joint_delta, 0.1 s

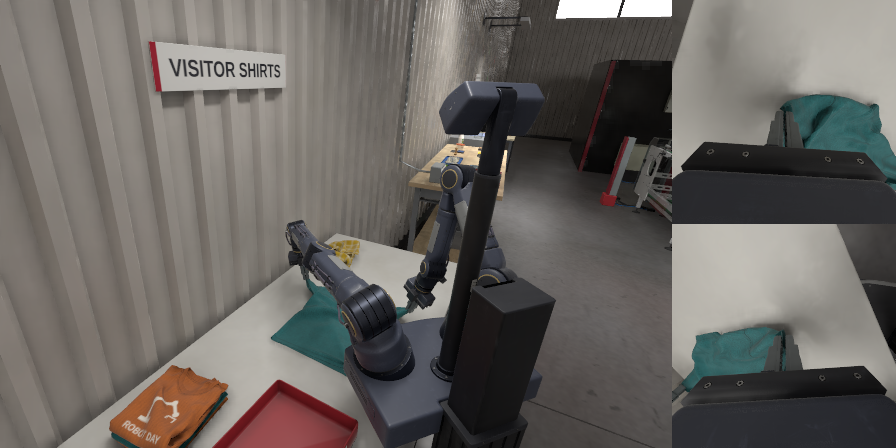R joints -22 46 -15 139 23 -21 64, 354 -132 74, 33 8 -94, -92 -21 -33, 5. L joints 4 92 44 5 -56 87 -18, 697 176 70, -6 -16 -99, -31 -93 17, 2. Torso joints 590. Base. Camera -596 562 889, 86 -34 -39, -35 -93 4

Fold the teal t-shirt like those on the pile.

R506505504505498485505502 L505496500513500494513498 T501 B500500500
